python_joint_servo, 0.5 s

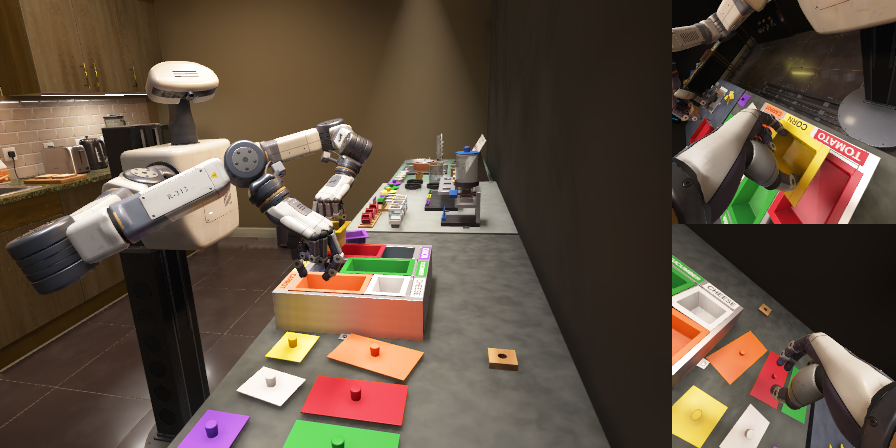R joints 70 76 -52 116 71 -79 37, 520 -361 993, 0 0 -100, 100 1 0, 30, tips 15 24 124, 24 69 125, 6 69 125, -10 40 66, -21 39 60. L joints 103 34 -99 102 132 -66 -60, 435 28 959, 0 1 -100, 49 87 1, 41, tips 9 -7 124, 20 -84 126, 6 -44 74, -9 -40 66, -22 -39 60. Torso joints 605. Base. Camera 760 -1043 1282, -26 92 -27, 96 26 -6
right.servo_j([1.219, 1.323, -0.905, 2.019, 1.243, -1.379, 0.645])
right.gripper.move(0.030)
right.move_thumb(0.015, 0.024, 0.124)
right.move_index(0.024, 0.069, 0.125)
right.move_middle(0.006, 0.069, 0.125)
right.move_ring(-0.010, 0.040, 0.066)
right.move_little(-0.021, 0.039, 0.060)
left.servo_j([1.806, 0.590, -1.726, 1.781, 2.304, -1.144, -1.048])
left.gripper.move(0.041)
left.move_thumb(0.009, -0.007, 0.124)
left.move_index(0.020, -0.084, 0.126)
left.move_middle(0.006, -0.044, 0.074)
left.move_ring(-0.009, -0.040, 0.066)
left.move_little(-0.022, -0.039, 0.060)
torso.move(0.605)
base.move(0.000, 0.000, 0.000)

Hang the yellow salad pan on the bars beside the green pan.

right.servo_j([1.219, 1.323, -0.904, 2.022, 1.243, -1.379, 0.647])
right.move_index(0.023, 0.068, 0.125)
left.servo_j([1.789, 0.388, -1.739, 1.670, 2.292, -1.055, -0.986])
left.gripper.move(0.063)
left.move_thumb(0.008, 0.007, 0.122)
left.move_index(0.021, -0.097, 0.124)
left.move_little(-0.021, -0.039, 0.060)
